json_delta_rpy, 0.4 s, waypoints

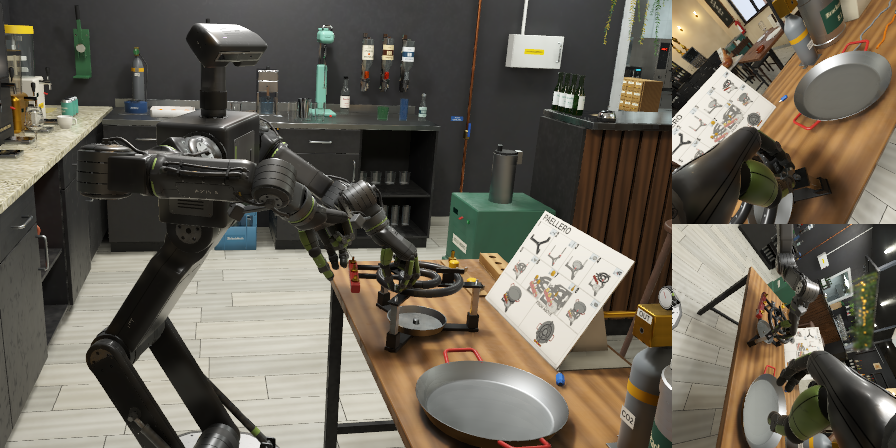R 404 -432 315, 42 2 -91, 16 98 10, 34, tips 15 22 124, 24 72 126, 6 71 125, -10 41 66, -21 39 60. L 501 -108 165, -1 0 -100, -100 8 1, 6, tips 14 -37 124, 23 -55 125, 6 -61 124, -10 -43 56, -22 -42 50. Base. Camera 584 -1559 734, -15 95 -28, 98 17 5

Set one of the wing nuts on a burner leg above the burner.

{"right": {"position": {"x": 0.1, "y": -0.6, "z": -0.3}, "rotation": {"roll": 0.1, "pitch": 0.0, "yaw": 0.0}, "thumb": {"thumb_x": 0.3, "thumb_y": -0.6, "thumb_z": 0.0}, "middle": {"middle_x": 0.9, "middle_y": 0.7, "middle_z": 0.3}, "ring": {"ring_x": -0.1, "ring_y": 0.1, "ring_z": -0.6}, "little": {"little_x": 0.3, "little_y": -0.1, "little_z": 0.0}}, "left": {"position": {"x": 0.5, "y": -0.8, "z": -2.1}, "rotation": {"roll": -0.1, "pitch": -0.3, "yaw": 0.1}, "grip": 0.00, "thumb": {"thumb_x": 0.8, "thumb_y": -17.0, "thumb_z": -6.7}, "index": {"index_x": -1.2, "index_y": 6.1, "index_z": -2.7}, "middle": {"middle_x": -0.1, "middle_y": 11.6, "middle_z": -5.5}, "ring": {"ring_x": -0.1, "ring_y": -0.2, "ring_z": -0.1}, "little": {"little_x": 0.4, "little_y": 0.0, "little_z": -0.1}}}
